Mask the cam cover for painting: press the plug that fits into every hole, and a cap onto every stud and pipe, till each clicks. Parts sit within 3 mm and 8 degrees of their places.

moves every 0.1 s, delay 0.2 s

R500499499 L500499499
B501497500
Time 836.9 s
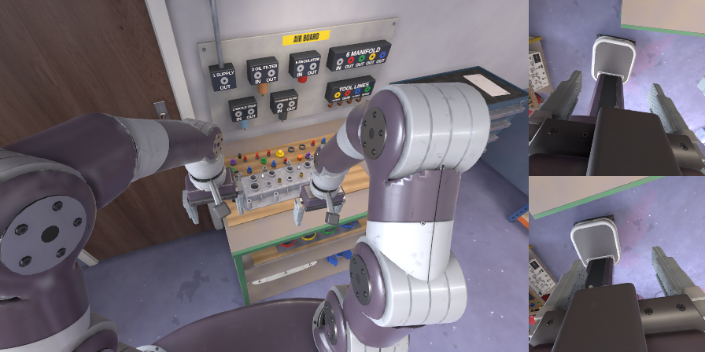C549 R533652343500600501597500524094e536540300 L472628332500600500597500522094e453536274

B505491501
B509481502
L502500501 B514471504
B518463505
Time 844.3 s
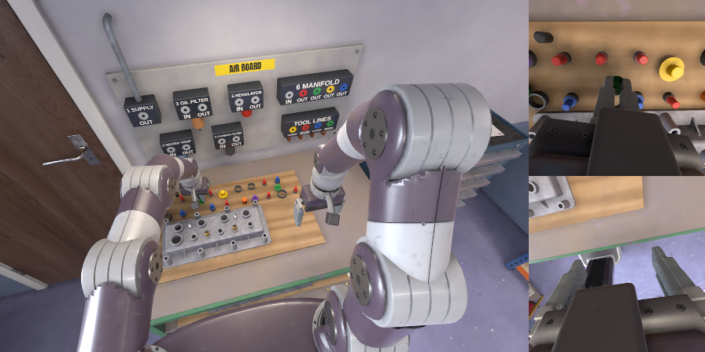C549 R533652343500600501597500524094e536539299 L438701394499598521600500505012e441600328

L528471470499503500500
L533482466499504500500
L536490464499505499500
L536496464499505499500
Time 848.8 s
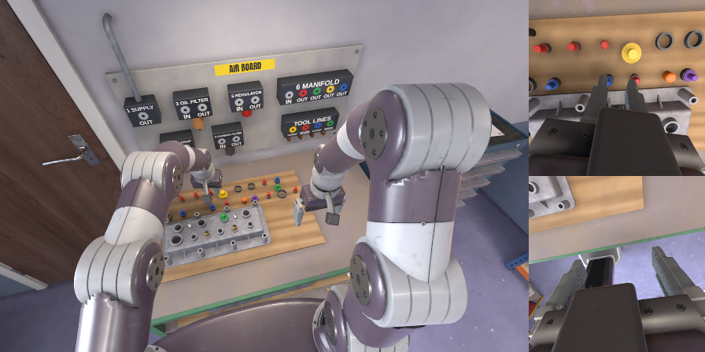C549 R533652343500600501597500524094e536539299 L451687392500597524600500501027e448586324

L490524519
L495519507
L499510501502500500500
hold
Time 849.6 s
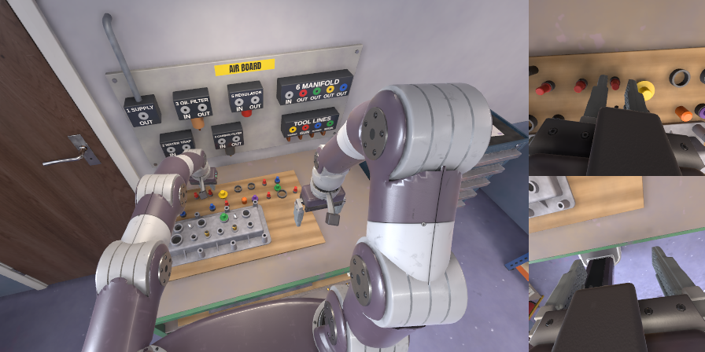C549 R533652343500600501597500524094e536539300 L444698406500596527600500501027e444608329

L500515496
L500512498
L500506499
hold
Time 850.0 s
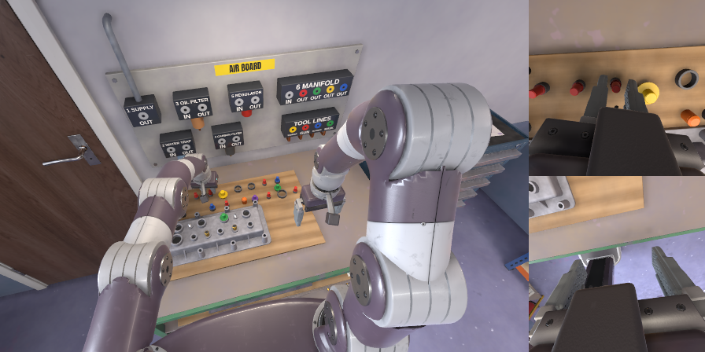C549 R533652343500600501597500524094e536539299 L444703405500596527600500501027e444611329

hold
L499499498500500500473
hold
L500499499
hold
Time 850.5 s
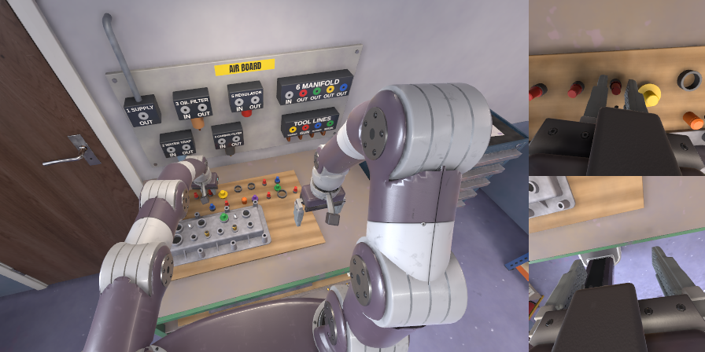C549 R533652343500600501597500524094e536539300 L444705405500596527600500501025e444613329

L500497499
L500488499
L501478497500498500500
L508468488500495500500
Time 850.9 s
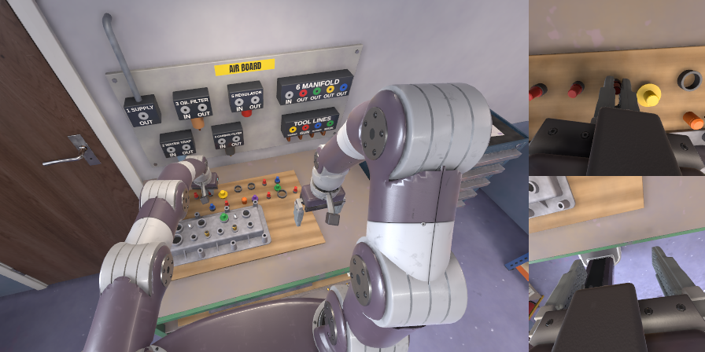C549 R533652343500600501597500524094e536539299 L444705405500596527600500501011e444613329

L517464478500493501500
L526470468500493501500
L531481462499494500500
L533492460499495500500
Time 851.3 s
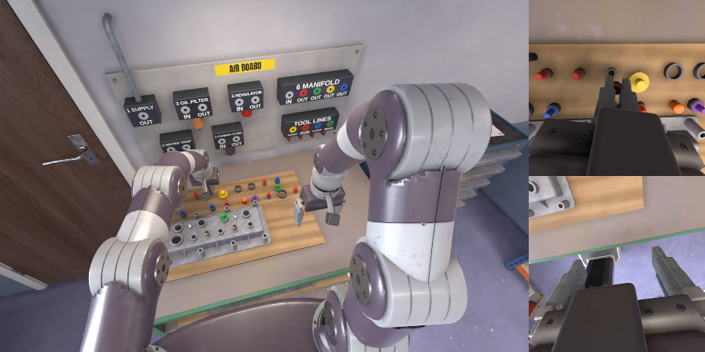C549 R533652343500600501597500524094e536539299 L448693401498596528600500507011e447597327

L530498463499496500500
L522503473499496500500
L513505484
L505504492
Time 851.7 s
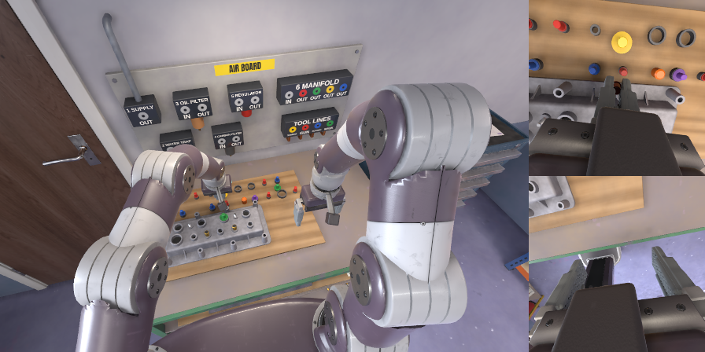C549 R533652343500600501597500524094e536539300 L460688386495596528599500515011e455583322

hold
L500500499500500499500
hold
hold
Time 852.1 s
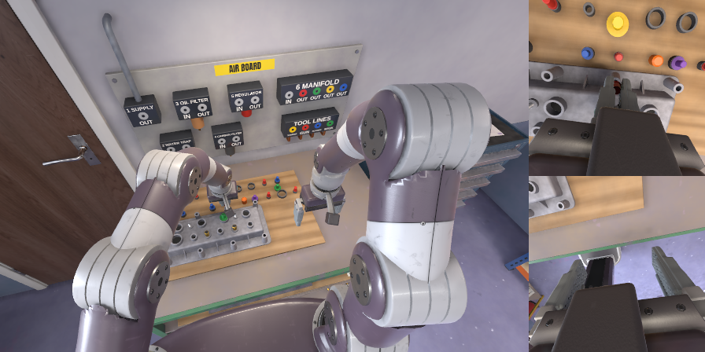C549 R533652343500600501597500524094e536539300 L464690382495596527599500517011e458582320

L499502498
L499506498
L499508499
L500508499
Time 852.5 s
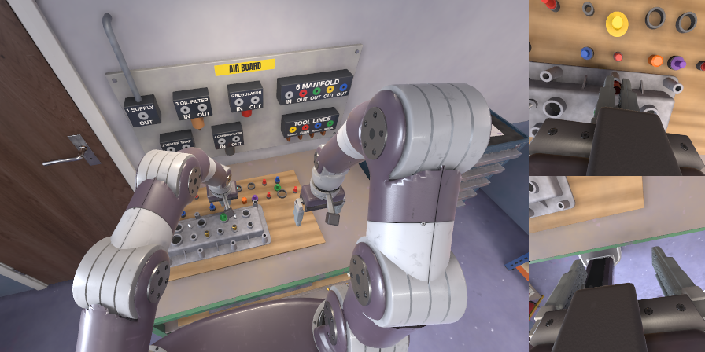C549 R533652343500600501597500524094e536539300 L464691382496596527599500517011e458583321

L500509499
L500511499
L499515499
L499518499
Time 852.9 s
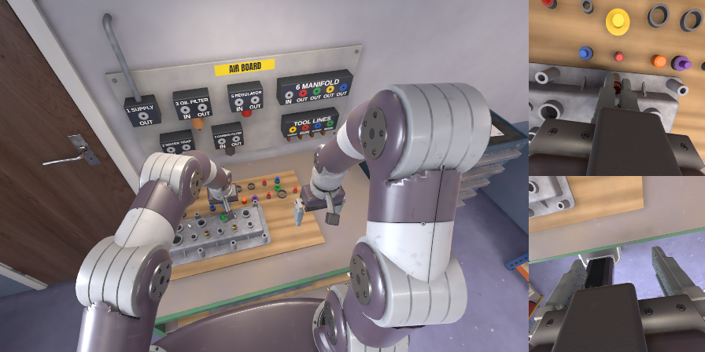C549 R533652343500600501597500524094e536540300 L464694382496596527599500517011e458585322

L499517499
hold
hold
L499506499
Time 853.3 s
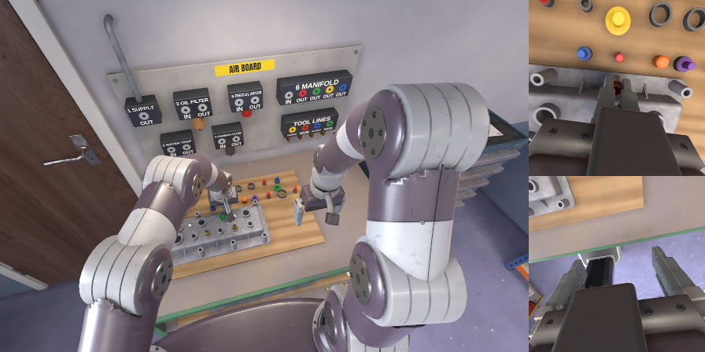C549 R533652344500600501597500524094e536540301 L464696383496596528599500517011e458588324

L499500499
L499498499
hold
hold
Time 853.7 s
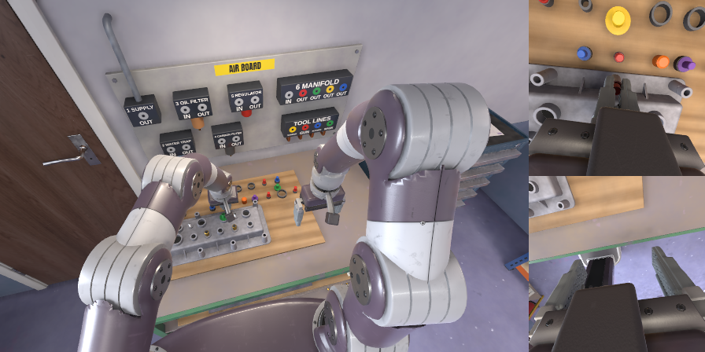C549 R533652343500600501597500524094e536540300 L464696382496596527599500517011e458587322

hold
hold
hold
L500498499500499500514
hold
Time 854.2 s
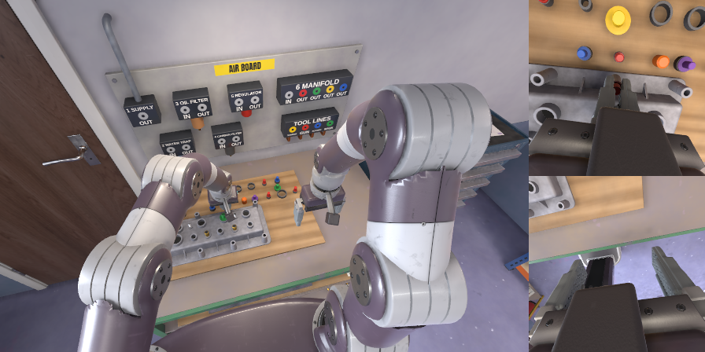C549 R533652343500600501597500524094e536539300 L464696382496596527599500517011e458587322

hold
hold
L499495500500501500500
L498487503500502500500
L494485516501505500500
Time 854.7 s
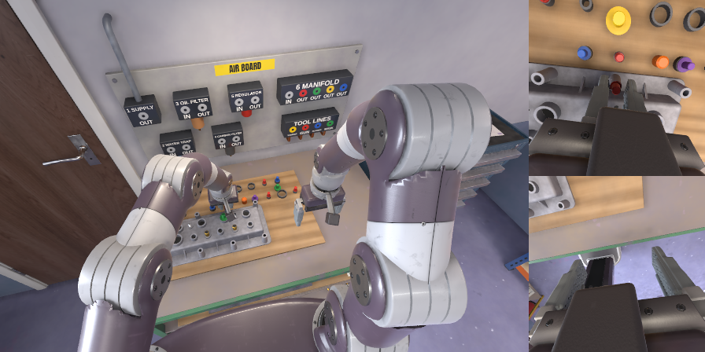C549 R533652343500600501597500524094e536539300 L464696382496596527598500518025e458587322

L489491534500509500500
L486501545500511500506
L486510546500513500500
L489515534501512500500
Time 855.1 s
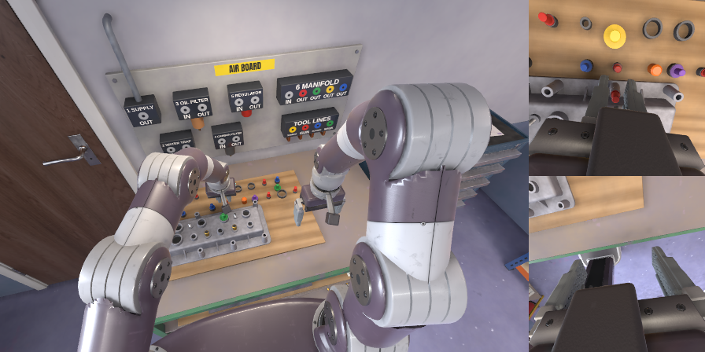C549 R533652343500600501597500524094e536539300 L462691387497596528599500512025e455587324

L494517517501509500500
L497513505501505500500
L499507500501502500500
hold
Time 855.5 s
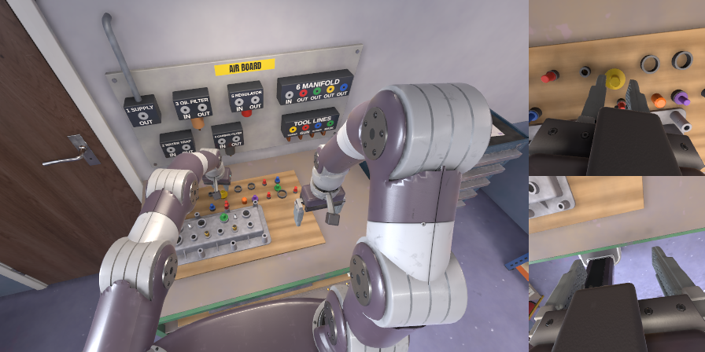C549 R533652343500600501597500524094e536539299 L458696403501596527600500496031e451604328

hold
hold
L500505498
L500511497
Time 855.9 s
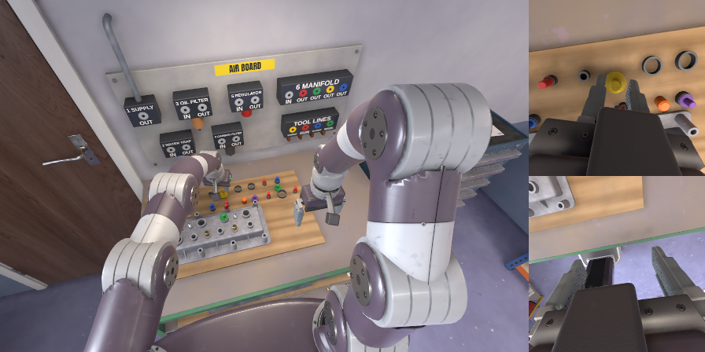C549 R533652343500600501597500524094e536539300 L457699404502596527600500493031e451606329

L500514497
L499512499
L499507500
hold
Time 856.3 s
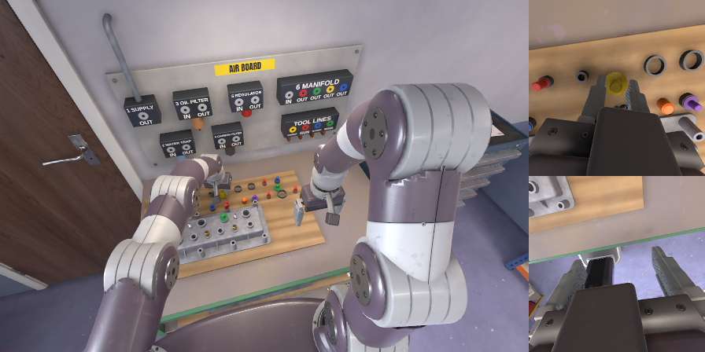C549 R533652343500600501597500524094e536539300 L457703403502596527600500493031e451610329

hold
L500498498500500500469
hold
hold
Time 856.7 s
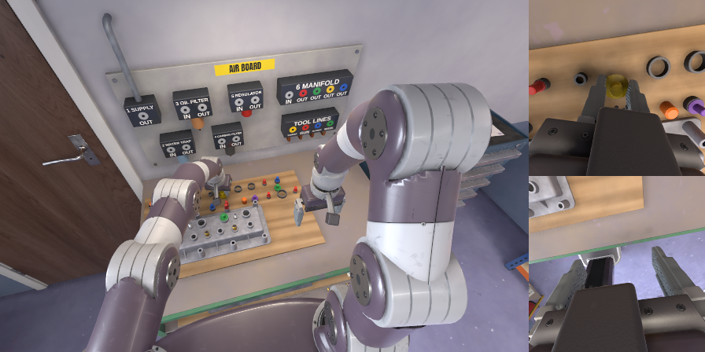C549 R533652343500600501597500524094e536539299 L457705404502596527600500493031e451612329

hold
L500497499
L499489499
L498478497
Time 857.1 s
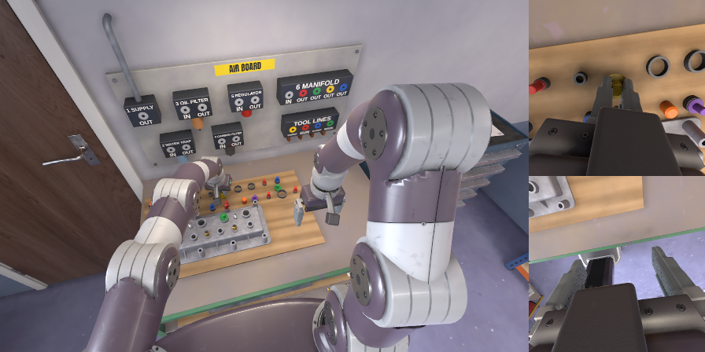C549 R533652343500600501597500524094e536539300 L457705403502596527600500493016e451611329

L493468486500499500500
L486463474500498500500
L480468464500496500500
L476477457499495500500
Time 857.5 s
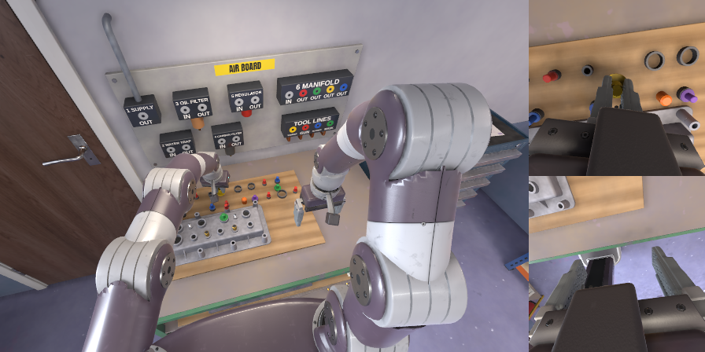C549 R533652343500600501597500524094e536539299 L456697402502596528600500493016e451602328

Re500500500 L474485453499495500500e487458485
L473489452499495500500
L473493452499494500500
L473495451498493500500
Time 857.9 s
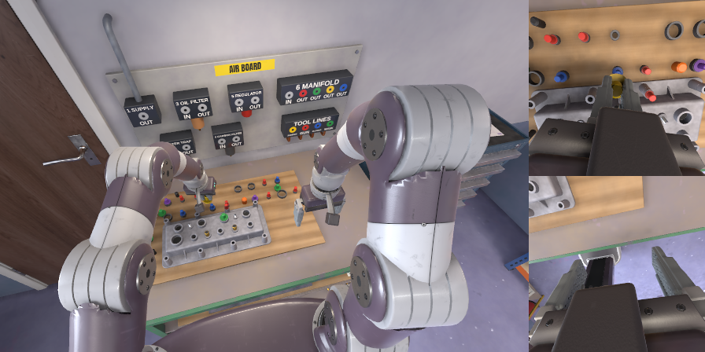C549 R533652343500600501597500524094e536540300 L447687386501596529600500499016e446581321

L472496451499492500500
L472498451499492501500
L474500453499492501500
Re500500501 L476501458499493500500e486492481
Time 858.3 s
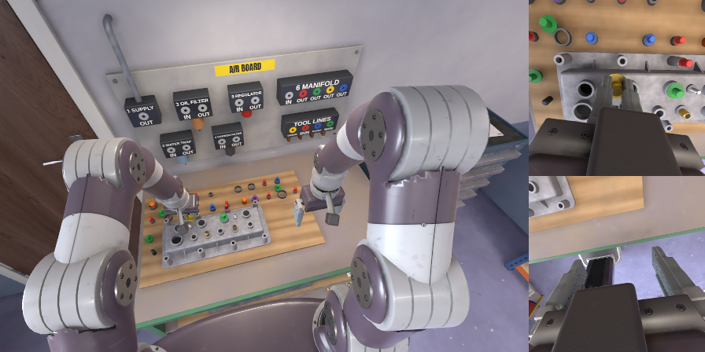C549 R533652343500600501597500524094e536540300 L435685364498596528599499510016e440569314

Re500500502 L482503470499494500500e490500482
Re500500502 L488505481e494505486
L494504491e497504494
L498502496500499500500e499502498
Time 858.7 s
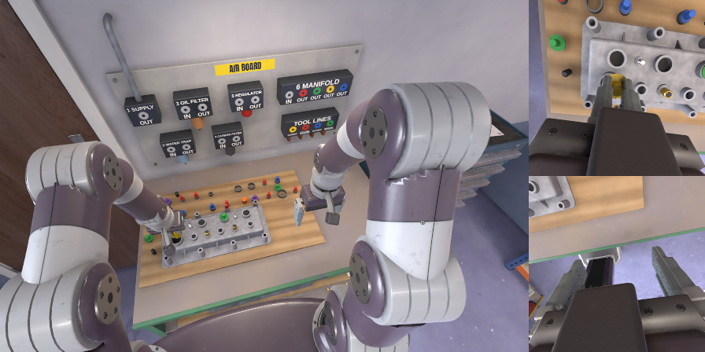C549 R533652343500600501597500524094e536539300 L427685351495596528598500519016e435565307

Le499500500
L500499499
Re500500500 L500499499e498497508
L500502499
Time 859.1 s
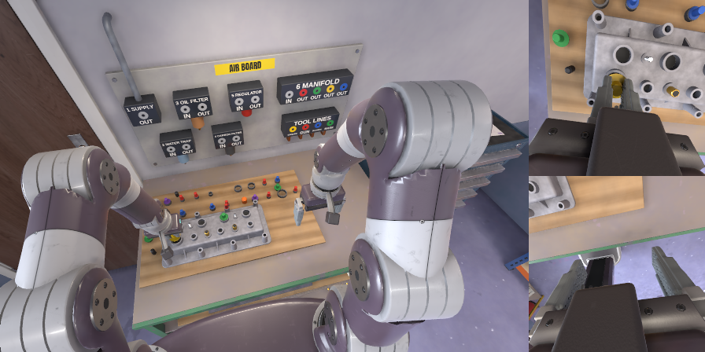C549 R533651343500600501597500524094e536539300 L425686349494596527598500520016e434566305

L499506499
L499508499
L500508499
L500509499
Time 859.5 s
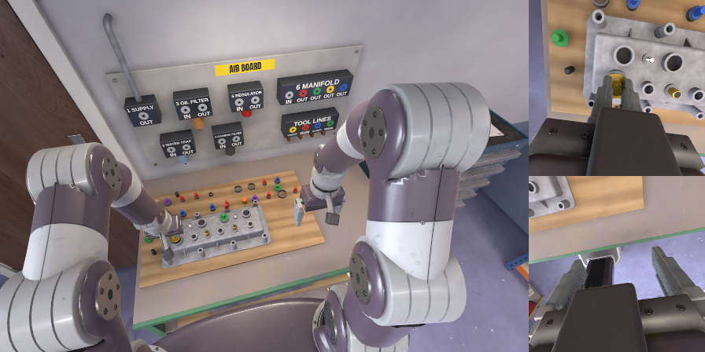C549 R533652343500600501597500524094e536539300 L425687349494596527598500520016e433567308

L500511499
L500513499
L500514499
L500515499
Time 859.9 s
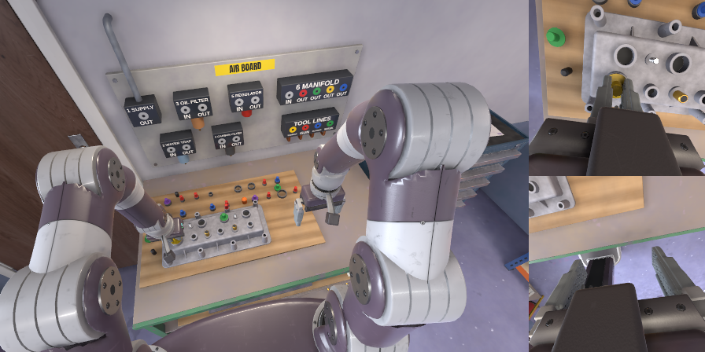C549 R533652343500600501597500524094e536539300 L425691349494596527598500520016e433570310

hold
hold
L500506499
L500500498
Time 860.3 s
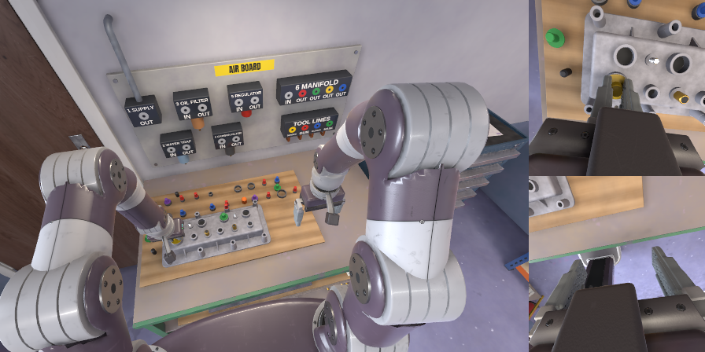C549 R533652344500600501597500524094e536540302 L425692350494596529598500520016e432571312

L500498498
hold
L500498499
hold
